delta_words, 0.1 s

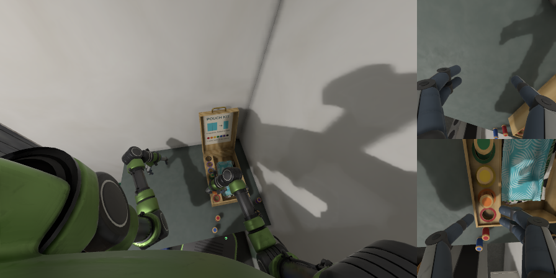R 44 879 239, 0 100 0, 98 0 20, 44, tips 0 -31 146, 12 30 146, -12 30 147. L -315 849 378, 0 100 0, 82 0 57, 89, tips 0 53 146, 12 -53 147, -12 -52 147. Base. Camera 1016, 0 82 58, 100 0 0

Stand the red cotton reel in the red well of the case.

R right 3 up 1 near 48 cw 1 open 1t500500500i500500500m500500500 L near 1 open 1t500500500i500500500m500500500 B500500500
